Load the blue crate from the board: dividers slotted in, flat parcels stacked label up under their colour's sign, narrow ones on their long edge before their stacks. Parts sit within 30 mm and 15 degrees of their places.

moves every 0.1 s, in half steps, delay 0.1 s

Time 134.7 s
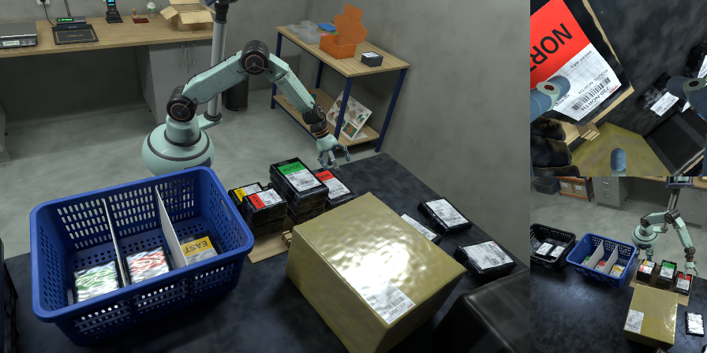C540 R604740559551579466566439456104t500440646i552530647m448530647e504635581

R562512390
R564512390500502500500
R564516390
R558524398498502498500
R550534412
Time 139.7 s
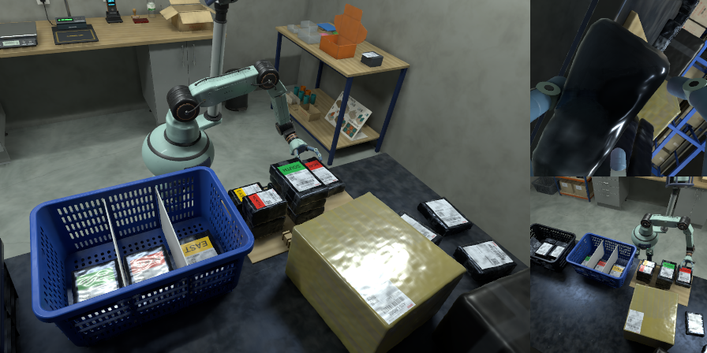C540 R576766597548534419517406470104t500440646i552530647m448530647e515666624

Rt500506500i495497500m506497500
Rt500512500i490494500m511494500
Ri490494500m511494500
Rt500503501i490494500m511494500
R500500500t500493500i490494500m511494500
Ri490494500m511494500
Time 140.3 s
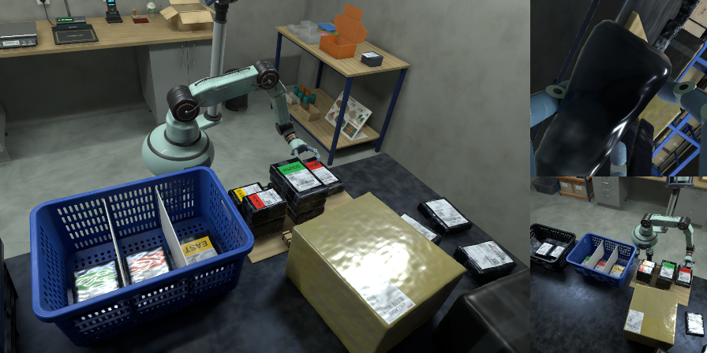C540 R576766597548534419517406470082t500449646i542524647m459523647e515666624

Ri490494500m510494500
Ri490494500m510494500
Rt500509500i493495498m507495498
Rt500526498i477485490m523485490
Rt500539492i464477478m536477478
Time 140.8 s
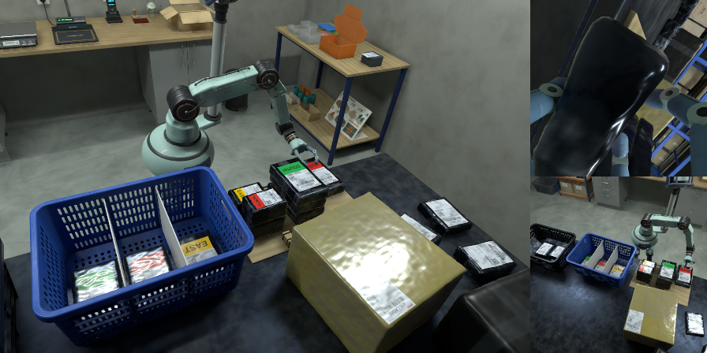C540 R576766597548534419517406470069t500443646i530519647m471519647e515666624

Rt500540489i463475474m537474474
R500496498i473475479m527475479
R500468498t500533491i485477486m515476486
R500434498
R502412492506502504500
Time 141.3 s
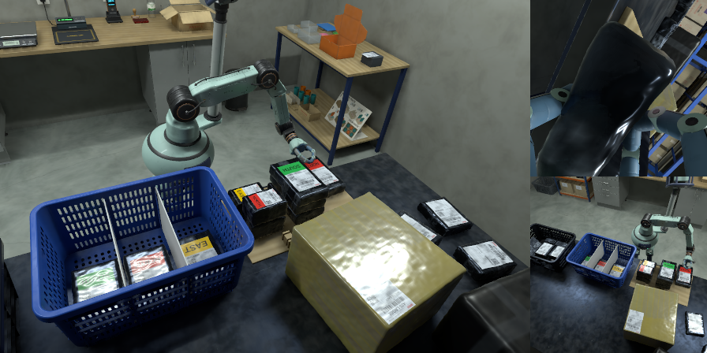C540 R576761597548533419516405472039t500454645i506517639m494518639e513660623

R504404486508502504500
R506394480508502504500
R506390476506504504500
R508390474506504504500
R508392474506502504500
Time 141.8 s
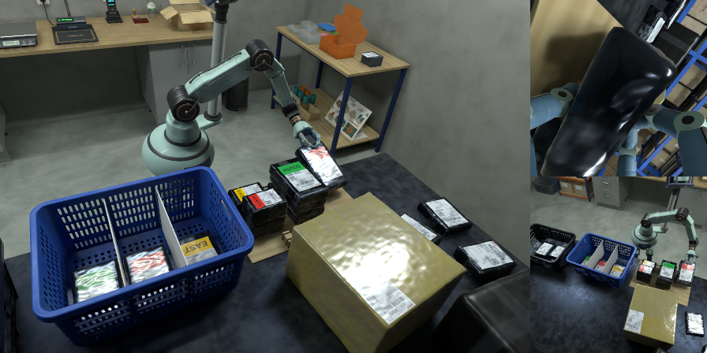C540 R577737593545540420519408465036t500453646i506515639m495515639e505640615

R506392474506502504500
R506392474506504504500
R504394470506504504500
R496398464506502504500
R488400454506502502500
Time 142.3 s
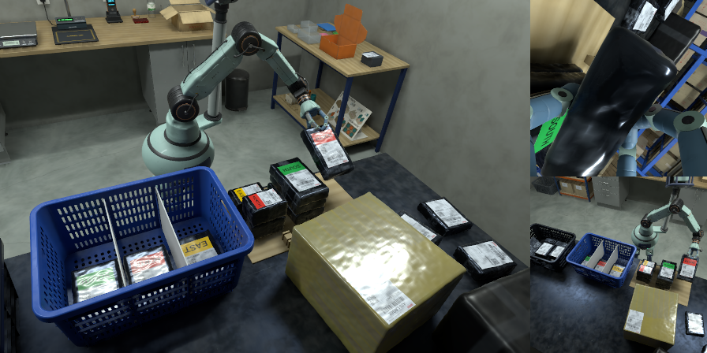C540 R579708586541549423523413456036t500453646i506515639m495515639e492621605

R478406446506502502500
R468416436508502504500
R460426432508502504500
R450440426506502504500
R444452422506502504500
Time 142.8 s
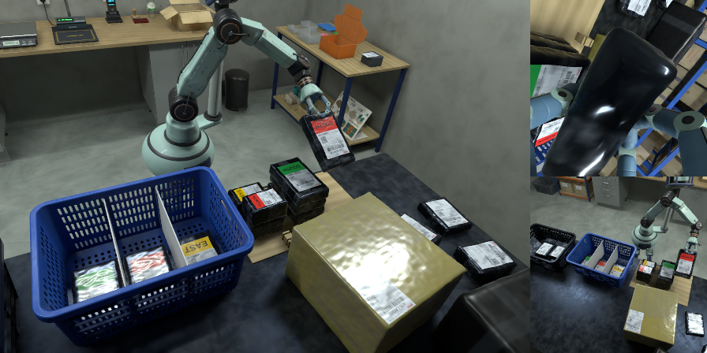C540 R572684570538558428526418448036t500453646i506515639m495515639e474608593

R438462420506502504500
R434468418506502504500i486482487m513482487
R434474418506502504500
R434474418506500504500
R434476420506500504500
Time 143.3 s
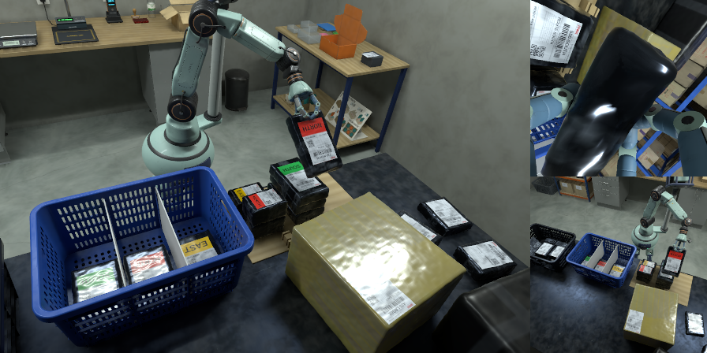C540 R554674545535566433530425441036t500453646i506515639m494515639e449599583

R432476420506502504500
R434474420506502504500
R432474418506500504500
R432476420506500504500
R430476422506502504500
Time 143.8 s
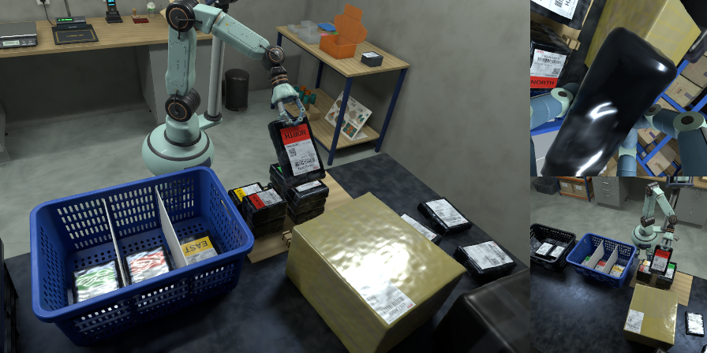C540 R536668522532572439533431436036t500453646i506515639m494515639e435597585

R428478422504502504500
R424482424504500504500
R420486428504500504500
R418488432
R414490434500502502500
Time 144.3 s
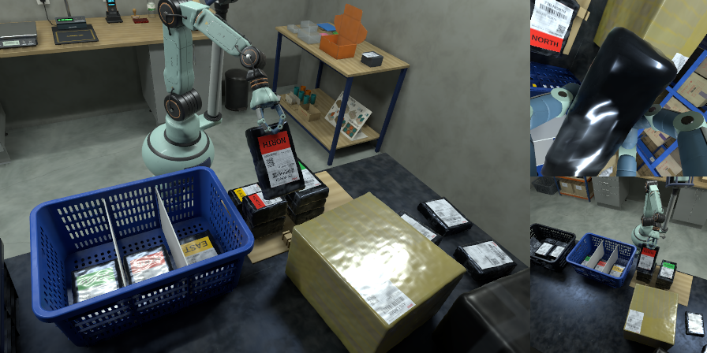C540 R519664502530577443535436432036t500453646i506515639m494515639e431597589

R412494438502502504500
R410498442
R408502446
R404504448
R404506450
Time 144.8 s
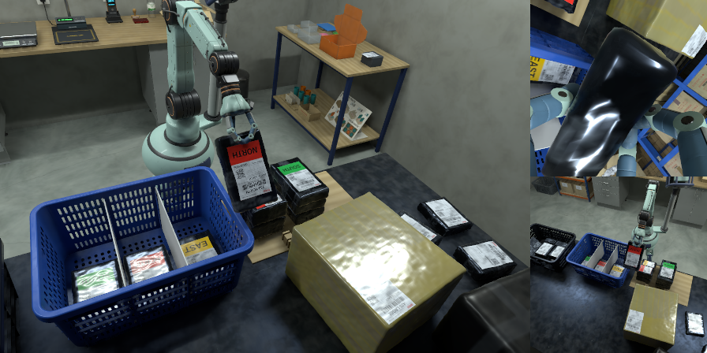C540 R495663485529578445535438430036t500453646i506515639m494515639e432597593

R406506452
R404506454500502502500
R404508454
R404508452
R404508452
